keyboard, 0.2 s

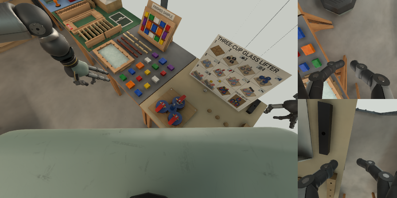R 728 642 199, -15 99 -5, 83 10 -55, 38, tips 0 -29 145, 23 103 129, 0 27 147, -23 101 130. L -315 496 328, 0 100 0, -95 0 -31, 10, tips 0 15 145, 23 -102 129, 0 -13 146, -23 -102 129. Base. Camera 719, 0 91 42, 100 0 0

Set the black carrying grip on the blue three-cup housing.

R> a12 f3 w40 i4 e9 x1 L> w1
